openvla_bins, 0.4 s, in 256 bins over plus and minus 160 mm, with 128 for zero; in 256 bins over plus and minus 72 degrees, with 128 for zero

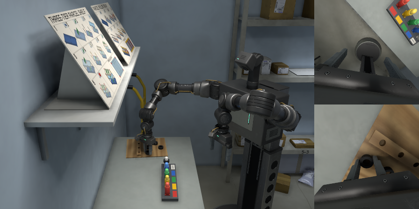R -64 330 1957, 1 93 37, -74 -24 63, 37. L 322 249 1447, 1 93 37, -50 -32 80, 110. Base. Camera 1060, -1 -93 -37

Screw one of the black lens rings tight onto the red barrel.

135 105 89 129 111 121 72 128 128 128 128 128 128 255 128 128 128
